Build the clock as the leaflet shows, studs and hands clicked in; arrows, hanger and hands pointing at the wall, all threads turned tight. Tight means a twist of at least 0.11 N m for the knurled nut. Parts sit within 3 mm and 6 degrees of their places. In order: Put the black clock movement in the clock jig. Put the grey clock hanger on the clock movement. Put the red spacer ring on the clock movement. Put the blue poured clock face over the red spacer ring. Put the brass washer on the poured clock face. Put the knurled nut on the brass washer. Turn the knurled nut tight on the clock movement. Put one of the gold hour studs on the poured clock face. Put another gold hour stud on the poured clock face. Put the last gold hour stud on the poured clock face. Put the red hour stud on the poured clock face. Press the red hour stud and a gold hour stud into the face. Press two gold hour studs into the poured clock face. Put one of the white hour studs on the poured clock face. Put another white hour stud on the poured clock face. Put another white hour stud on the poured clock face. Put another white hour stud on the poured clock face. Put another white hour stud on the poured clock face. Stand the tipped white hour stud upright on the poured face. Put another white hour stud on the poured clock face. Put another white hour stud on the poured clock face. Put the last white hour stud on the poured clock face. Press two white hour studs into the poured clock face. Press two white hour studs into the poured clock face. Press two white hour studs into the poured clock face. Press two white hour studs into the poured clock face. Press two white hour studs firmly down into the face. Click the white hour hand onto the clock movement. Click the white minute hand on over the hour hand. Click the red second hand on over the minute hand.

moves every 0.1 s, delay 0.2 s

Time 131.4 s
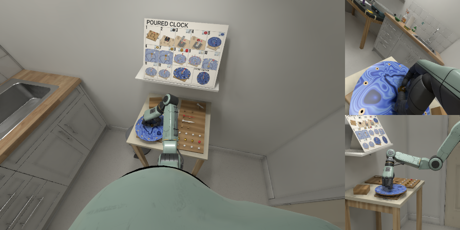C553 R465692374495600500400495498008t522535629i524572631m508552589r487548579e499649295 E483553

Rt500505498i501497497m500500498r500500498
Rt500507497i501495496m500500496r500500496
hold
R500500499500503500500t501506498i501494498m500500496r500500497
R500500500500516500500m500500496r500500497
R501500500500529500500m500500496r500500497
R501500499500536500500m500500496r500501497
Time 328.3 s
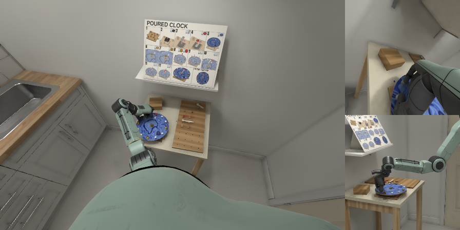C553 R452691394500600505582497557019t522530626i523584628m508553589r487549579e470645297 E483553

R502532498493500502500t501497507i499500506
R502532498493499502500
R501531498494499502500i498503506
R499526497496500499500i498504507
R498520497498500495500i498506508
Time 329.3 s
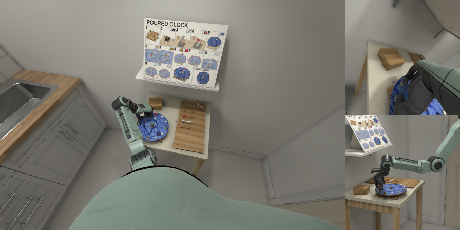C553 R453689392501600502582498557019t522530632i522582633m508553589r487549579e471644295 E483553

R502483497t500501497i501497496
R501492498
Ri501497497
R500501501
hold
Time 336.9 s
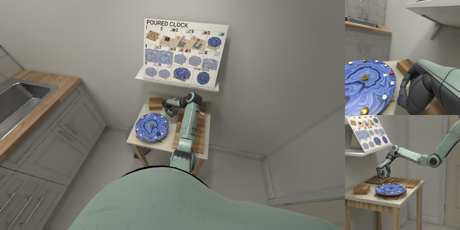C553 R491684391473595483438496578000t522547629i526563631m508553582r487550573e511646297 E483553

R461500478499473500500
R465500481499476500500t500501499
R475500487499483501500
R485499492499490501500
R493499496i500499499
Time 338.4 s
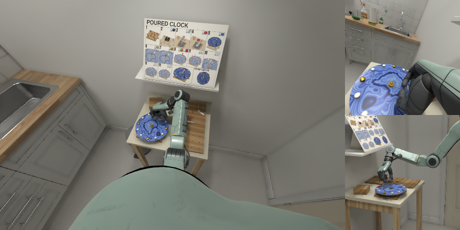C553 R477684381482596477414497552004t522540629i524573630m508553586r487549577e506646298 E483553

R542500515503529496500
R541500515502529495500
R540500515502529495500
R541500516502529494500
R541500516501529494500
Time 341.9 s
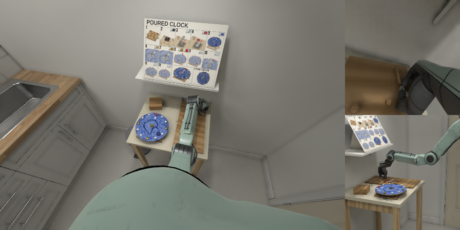C553 R552700413503600503571496570004t522539629i524571631m508553589r487548580e513642303 E483553

R500498500t501504499i501496499r500500496
R498495499499499500500m500500496r500500496
R491491496499494500500i500496499m500500496r500500497
R482488493500487500500t500505499i500495498m500500496r500500497
R471484488500480500500t500506498i501494498m500500496r500500497
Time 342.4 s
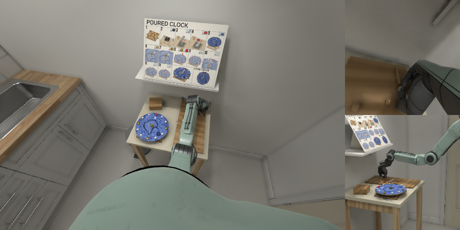C553 R550698412503600503568496573003t523539628i525569630m508553584r487549575e513643302 E483553

R464480485500474500500t500507498m500500496r500501497
R460479483500471501500i501494497m500500496r500501497
R459480483500470501500m500501497r500501497
R459485484500470501500m500501498
R460489484499470501500r500501498
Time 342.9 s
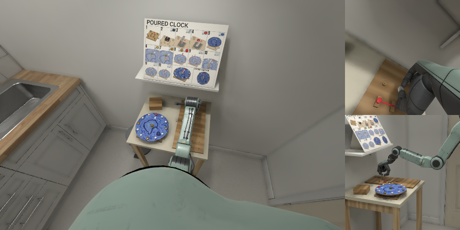C553 R534688405502600504533495594002t522539629i524569631m508553578r487550570e510650292 E483553

R460493483499470501500
R460496483499470501500
R459498484499470501500m500500499r500501499
R459500484499471502500
R459501484499471502500
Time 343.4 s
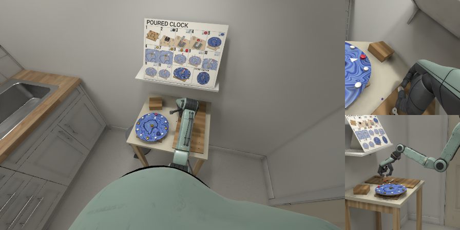C553 R509683395500600504471496596003t522539629i524569631m508554576r487551568e507654285 E483553

R459500484500470501500
R459500483500470501500
R458500483499470501500
R458500484499470501500
R459500484499471501500
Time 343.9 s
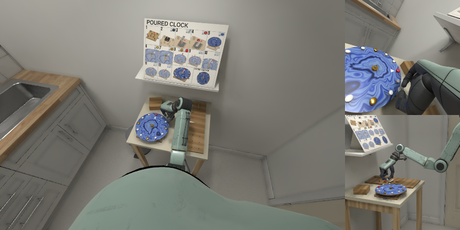C553 R487683385498600504425496566003t522539629i524569631m508554575r487551567e505653286 E483553

R462500485499473501500
R467500487499476501500
R476500491499483501500
R485500495499489501500
R494500497499495500500i501495498
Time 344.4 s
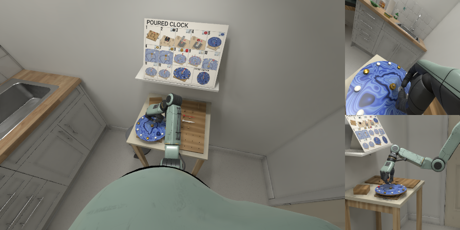C553 R469684378496600502404496527003t522539629i524569631m508554575r487552567e501651290 E483553

Rt500504498i500496499m500500501r500500501
Ri500497499m500500502r500499502
Rt500503498i501497498m500499503r500499503
R500500500500499500500m500499503r500499503
R499501499501496500500m500500503
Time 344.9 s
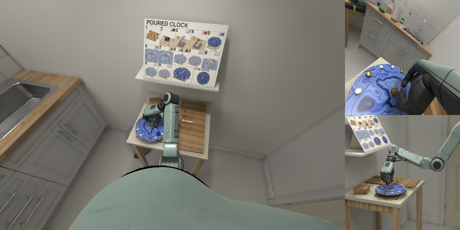C553 R466683376496600501402496521002t522540629i524569632m508554577r487551569e499650292 E483553

R498502497503493499500
R498502496505491499500
R498502495505490499500
R498502496504490498500
R499503497504492498500
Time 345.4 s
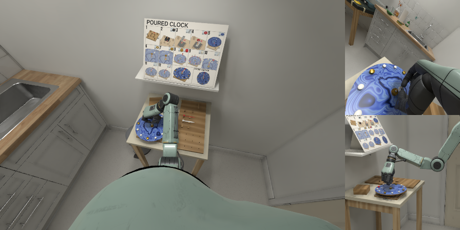C553 R466684375497600506400496509002t522539629i525569631m508553580r487550571e499651292 E483553

R500504498
R500506499500499500500
R500506500
R500506500
R500506500
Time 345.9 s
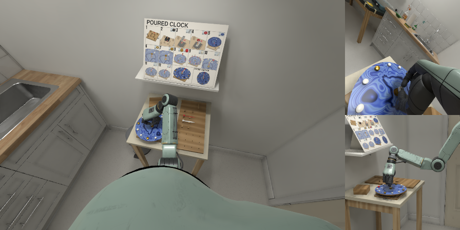C553 R465687374498599510400498499002t522539629i525569631m508553580r487550571e499651291 E483553

R500505500
R500503500
hold
Rr500500501
hold
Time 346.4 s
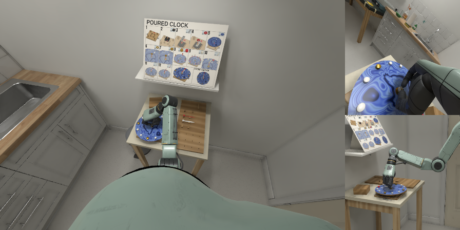C553 R465689374498600510400498500003t522539629i525569631m508553580r487550572e499651291 E483553

hold
Rt500501500i500499500r500500499
Rt500499500i500501500
hold
Rt500498500i500502500
Rt500498500
R500500500t500497500i499504500m500500501r500500502
Rt500496500i499507500m500499505r500499505
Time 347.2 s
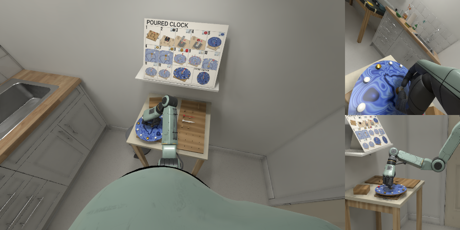C553 R465689374498600510400498500005t522538629i525571631m508553580r487550571e499651290 E483553

Rt500498500m500499506r500499506
Rm500500506r500499505
Rt501501500m500500504r500499504
R500500500500502500500
R500500500499505501500
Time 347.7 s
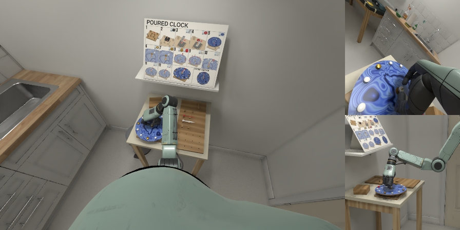C553 R465689374498600510400498500011t522535629i524578631m508553587r487549578e499651290 E483553

R500500500498506501500m500500501
R501500500498507501500
R501500500498507501500
R500500499498507500500
R500500499498507500500
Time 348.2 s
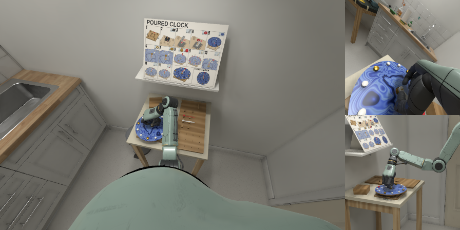C553 R465689374497600507401496510010t523535629i524578631m508552589r487548579e499652289 E483553

R500501500499507501500
R500500500499507501500
R501500500498506501500
R500500500498506501500
R500500500498507500500
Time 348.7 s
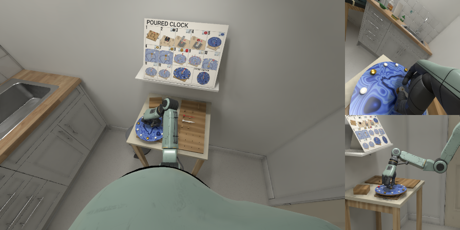C553 R465689374497600504403496523010t523535629i524578631m508552589r487548579e499653286 E483553

R500500499498506500500
R500501499499505501500
hold
R500500500500501500500
R500499501
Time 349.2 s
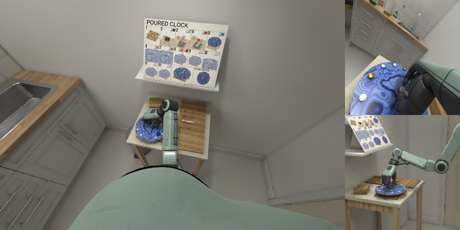C553 R466690374496600501406496533010t523535629i524578631m508552589r487548579e499654284 E483553

hold
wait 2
Rt500503500i500496499
Rt499504500i500494499
Ri500495500
Rt500502500i501495500
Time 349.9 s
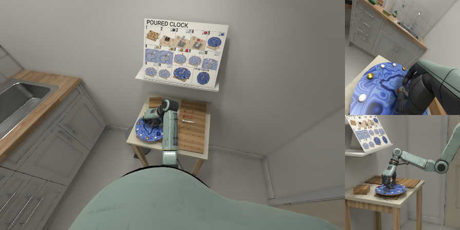C553 R466689374496600501406496534009t523536629i524577631m508552589r487548579e499654284 E483553

Rt500497500i500495500
Ri501495500
Rt500500499i500499499
Rt501504499i501498498m500500498r500500498
Rm500499496r500500497
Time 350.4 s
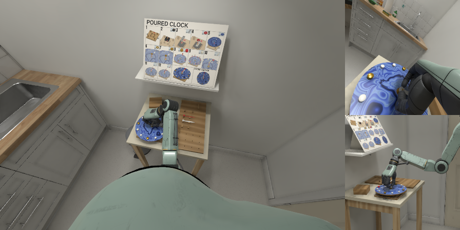C553 R466689374496600501406496534005t522537629i524569631m508552589r487548579e499654284 E483553

Rt500504499i500497499r500500496
Rt500504499i500496499m500500496r500500496
Rt501505498i501495498m500500496r500500497
Rt501506498i501494498m500500496r500500497
Rm500500496r500501497
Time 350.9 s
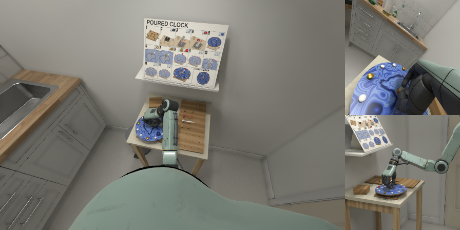C553 R466689374496600501406496534003t522538629i524569630m508552585r487548575e499654284 E483553

Rm500500496r500501497
hold
R501501500500501500500t501507497i501494497m500501497r500501497
hold
R501501500500501500500
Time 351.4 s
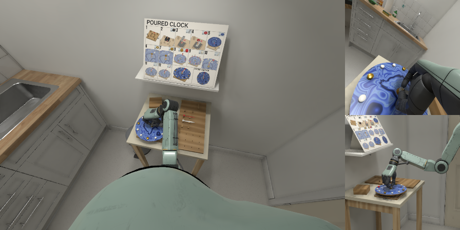C553 R466689374496600501406496534003t522538629i524569631m508552579r487549570e499654284 E483553

R501501500500502500500m500501499r499502499
hold
R500501500500501500500
R500501500500501500500
R501501500500502500500
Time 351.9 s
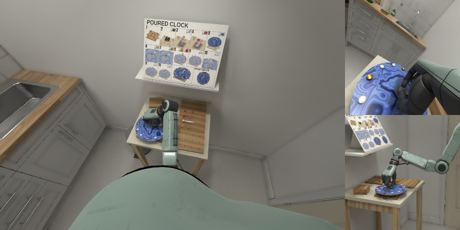C553 R466689374496600502407496536003t522539629i524569631m508554576r486552568e499655284 E483553

hold
R500501500500501500500
R501501500500501500500
R501501500500502500500
hold
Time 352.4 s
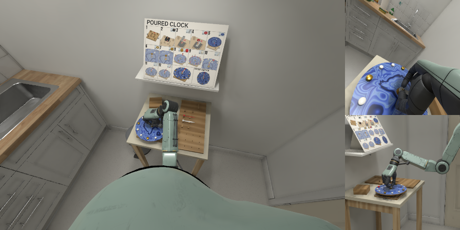C553 R466689374496600502408496539004t522538629i524569631m508554576r486552567e499655283 E483553

R500501500500501500500
R500501500500501500500
R501501500500502500500
hold
R500501500500501500500
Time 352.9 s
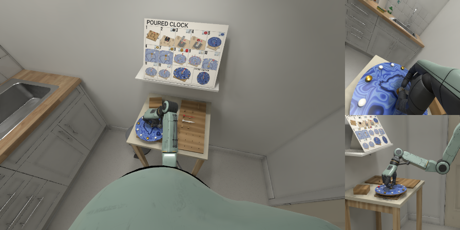C553 R466689374496600502409496541003t522539629i524569631m508554576r486552567e499655282 E483553

R500501500500502500500
hold
R501501500500501500500
R501501500500501500500
R500501500500501500500
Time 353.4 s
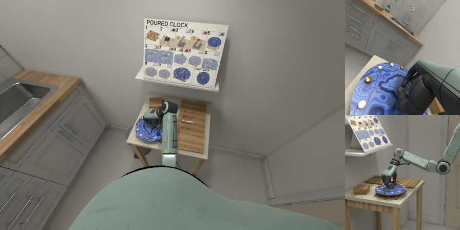C553 R466689374496600502410496544003t522539629i524569631m508554576r486552567e499656281 E483553

R500501500500501500500
hold
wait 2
R501501500500499500500
R501506500
R500510500
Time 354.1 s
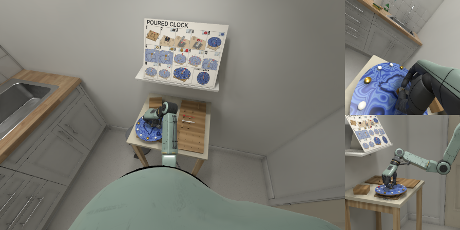C553 R466689374496600502411496545003t522539629i524569631m508554576r486552567e499656281 E483553

R501514500
R501516499
R501516499
hold
hold
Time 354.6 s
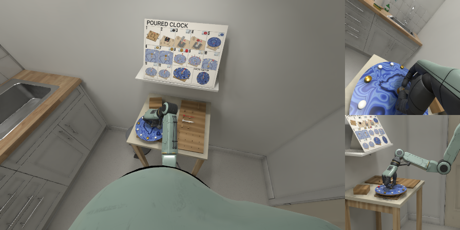C553 R466691375496600503411495545003t522539627i525569629m508554576r486552567e499656281 E483553

R500507499
R500502499
R500499500
R500497500
R500497500
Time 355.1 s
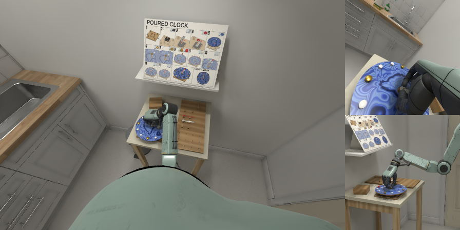C553 R466691374496600502411496545002t522540627i524569630m508554576r486552567e499656281 E483553

hold
Rt501503499i501496498m500500501r501499501
Rm500500503r501499502
Rr500499503
Rm500499503r500499503
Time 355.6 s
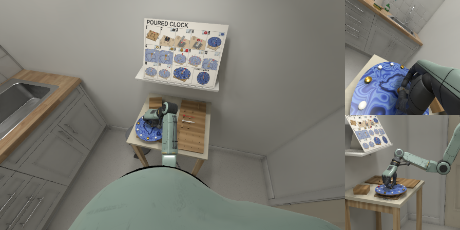C553 R466690374496600502411496545002t522540628i524569631m508554576r486552568e499656281 E483553

R500498500
hold
R500498500
hold
hold
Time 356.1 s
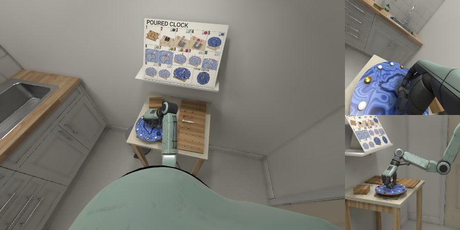C553 R466690374496600502411496545002t522539628i525569631m508553580r487550571e499656281 E483553

hold
R500500500
R500501500
R500501500
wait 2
Rt500503499i500497498m500500501
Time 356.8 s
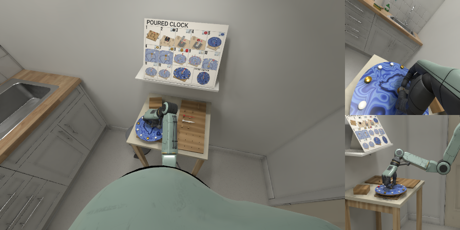C553 R466690374496600502411496545002t522539628i525569631m508553580r487550571e499656281 E483553

Rt500501500i500499500m500500501
Rt500499500i500501500m500500499
R501500500m500500499
Rt500499499i500501500
Rt500499500i500501500
Rt500497500i500503500
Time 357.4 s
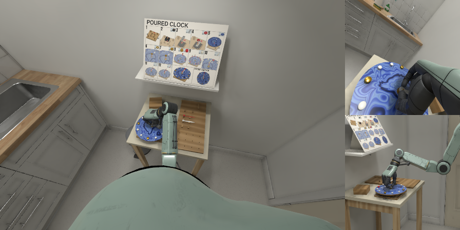C553 R466690374496600502411496545004t522538629i524570631m508553580r487550571e499656281 E483553

Rt500497500i499505500
Rt500498500
Rt500501500i499504500m500500504r500499503
R500499500i500502500m500500507r500499505
R500494500m500500507r500499506
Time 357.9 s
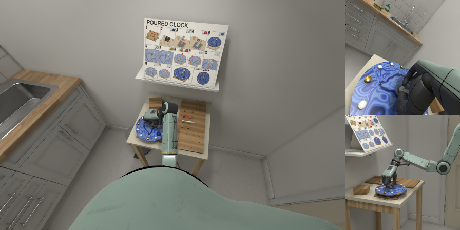C553 R466690374496600502411496545009t522535628i524575631m508553580r487550572e499656281 E483553

R501489500500501500500m500500505r500499505
R511487502500507500500
R523487505500514500500
R533490508500520500500
R539494509499525500500m499500501
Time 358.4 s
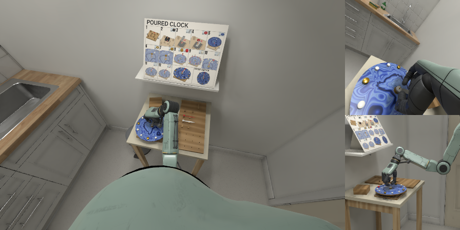C553 R471685375497600503416496554008t522537628i524577631m508552589r487548579e500656280 E483553

R543498510500529500500
R545499511500531499500
R547500511500531499500
R547500512500531499500
R546501512500531499500
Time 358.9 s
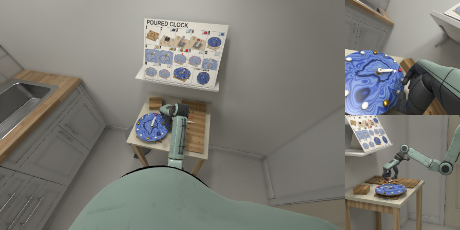C553 R492683381497600503451496587008t522537628i524577631m507552590r487548579e503658276 E483553

R544503511501530499500
R540508510501527499500
R536514509500524499500
R527515507500517499500
R516513505500510498500
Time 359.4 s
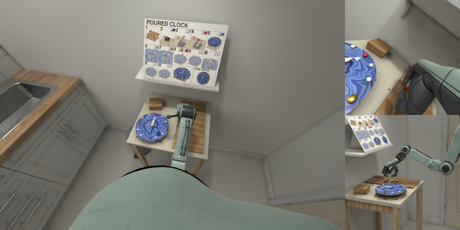C553 R518686387499600504507496600008t522537628i524577631m507552590r487548579e506658275 E483553

R507507502500505498500
hold
R499500500
R500500500501500500500
hold
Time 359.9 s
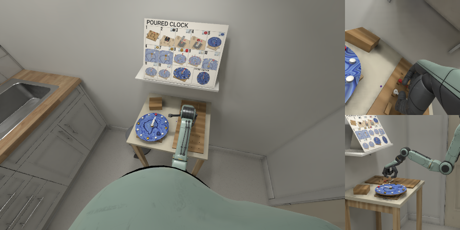C553 R522690389501600504517496598008t522537628i524577631m507552590r487548579e506658275 E483553

R500500500
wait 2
R500501500
hold
R500501500
hold
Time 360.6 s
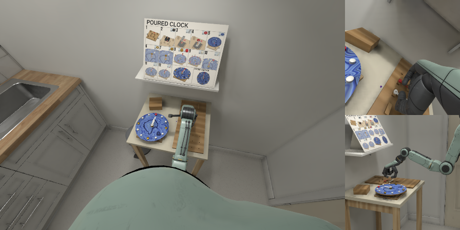C553 R522690389501600504517496598008t522537628i524577631m507552590r487548579e506658274 E483553

hold
hold
R498508501500504500500
R496517502500507500500
R496518502500505500500
R498514501
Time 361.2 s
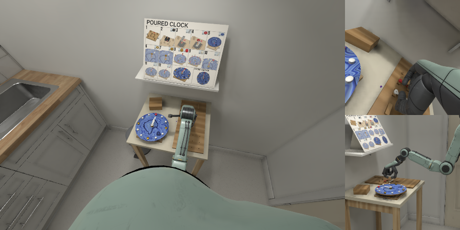C553 R522692389501600504520496598008t522537628i524577631m507552590r487548579e505658274 E483553

R500508500
hold
hold
Ri500499500
hold
